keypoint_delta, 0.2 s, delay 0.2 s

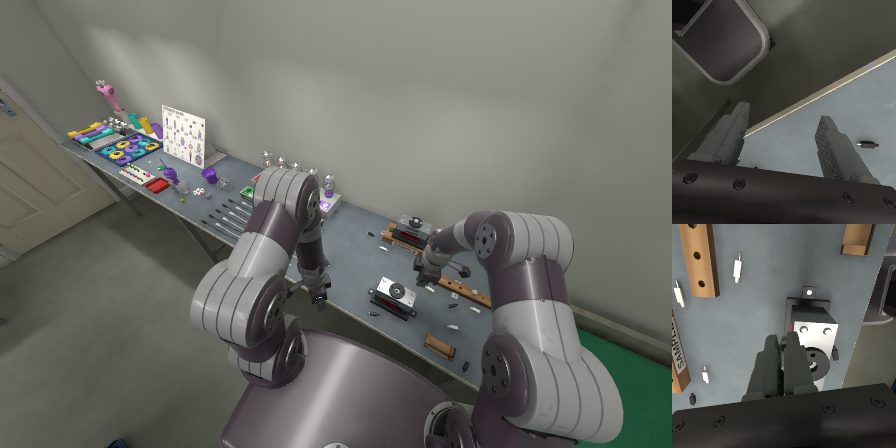R 289 701 348, 1 100 0, -27 0 -96, 9. L -63 738 307, 0 100 0, -31 0 95, 70. Base. Camera 867, 0 76 65, 100 0 0

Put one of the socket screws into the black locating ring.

R419507501496499492500499509 L500500500500500501500500501 B500500500
